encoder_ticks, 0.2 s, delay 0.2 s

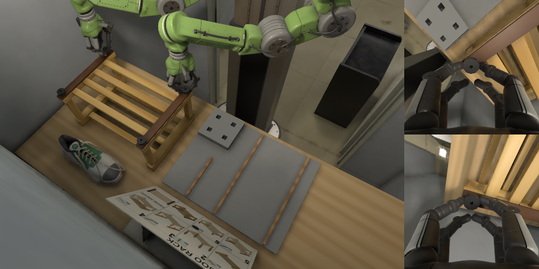R joints 45 -23 78 59 118 151 54, 356 -470 212, 0 0 -100, 95 33 0, 24, tips 18 -19 146, 18 21 147, -18 7 143, -18 -8 143. L joints -49 -29 86 54 123 144 -47, 333 -87 213, 1 0 -100, 78 -62 1, 26, tips 19 20 147, 18 -22 147, -18 -12 144, -18 13 145. Torso joints 829. Base. Camera 822 371 1024, -38 -31 -87, -56 82 -4
2557,1785,2938,2717,3386,3766,2659,24,18,-19,146,18,21,147,-18,7,143,-18,-8,143,1495,1720,3028,2663,3443,3686,1515,26,19,20,147,18,-22,147,-18,-12,144,-18,13,145,829,0,0,2048

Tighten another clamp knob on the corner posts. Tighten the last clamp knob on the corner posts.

2572,1743,2956,2743,3384,3769,3253,10,19,-15,146,18,12,145,-18,12,145,-18,-13,145,1501,1677,3033,2707,3423,3708,882,11,19,15,145,18,-15,145,-18,-14,145,-18,15,145,829,0,0,2048
